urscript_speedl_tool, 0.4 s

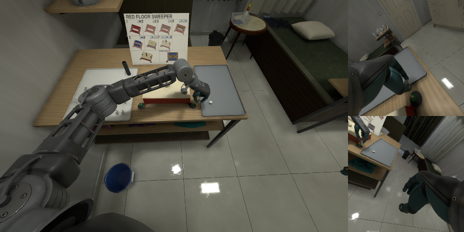R 498 367 -10, 0 100 0, 20 0 98, 36, tips 15 21 124, 24 72 126, 6 72 125, -10 41 66. L 142 524 384, 1 100 0, -100 1 -3, 5, tips 15 -32 124, 16 -60 126, 6 -44 66, -10 -41 59. Base. Head 29 61. Camera 1443, 0 88 48, 100 0 0

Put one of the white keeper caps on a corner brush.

speedl(in_tool([0.000, 0.000, 0.000, 0.00, 0.00, 0.00]), a=5) # right
rq_move(159) # right
set_thumb([0.000, 0.000, 0.000]) # right
set_index([0.000, 0.000, 0.000]) # right
set_middle([0.000, 0.000, 0.000]) # right
set_ring([0.000, 0.000, 0.000]) # right
speedl(in_tool([-0.031, 0.055, 0.042, 0.00, 0.00, 0.00]), a=5) # left
rq_move(255) # left
set_thumb([0.000, 0.000, 0.000]) # left
set_index([0.000, 0.000, 0.000]) # left
set_middle([0.000, 0.000, 0.000]) # left
set_ring([0.000, 0.000, 0.000]) # left
set_base([0.000, 0.000, 0.000])
set_head([0.00, 0.00])
